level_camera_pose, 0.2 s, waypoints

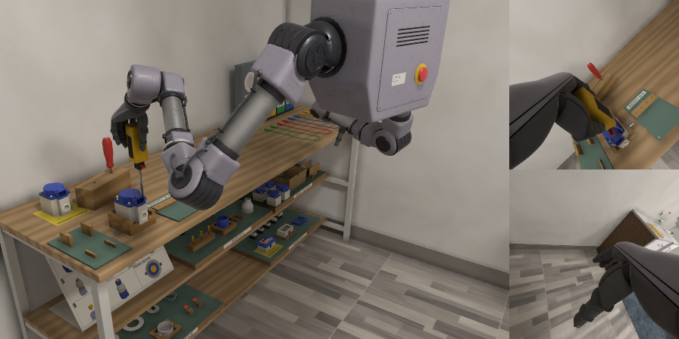R 381 583 1664, -1 100 5, 98 0 19, 96, tips 15 -12 123, 26 105 124, 5 106 125, -16 106 122, -40 102 103. L -322 420 1179, 2 100 3, 67 1 -75, 35, tips 14 -22 124, 23 -72 125, 5 -72 125, -13 -66 121, -32 -66 109. Base. Camera 1455, 0 39 92, 100 -1 0
R595646666499600505598500519096t500500500i500500500m500500500r500500500l500500500 L420605545502600503567501425035t500500500i500500500m500500500r500500500l500500500 B500500500

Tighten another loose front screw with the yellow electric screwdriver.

L420607545503600503566500425020t509448473i498530488m500518494r499505498
